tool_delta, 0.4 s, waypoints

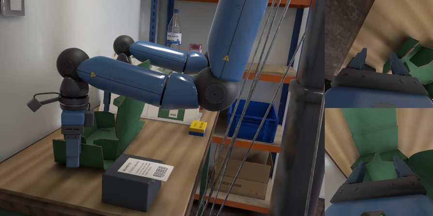R -130 340 1083, -4 99 -10, 98 2 -22, 80. L -193 349 720, -1 100 0, -19 0 98, 67. Base. Camera 437, 2 28 96, 100 -7 0

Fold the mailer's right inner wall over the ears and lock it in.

R501500508498500500501 L479570468500499526501 B500500500
